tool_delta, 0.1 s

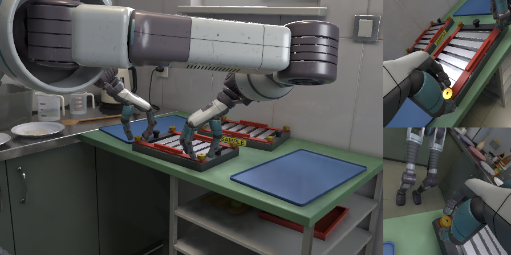R 42 418 1203, -1 100 1, -99 -1 -11, 35, tips 21 30 153, 30 86 155, 6 86 154. L -180 417 1381, 0 100 -1, -92 0 -38, 35, tips 22 -30 153, 30 -86 154, 6 -86 154. Base. Camera 477, 1 27 96, 100 -2 0

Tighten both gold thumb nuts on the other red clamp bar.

R499500500500502459501t500499500i500500500m500500500 L501500500501499459501t500501500i500500500m500499500 B500500500
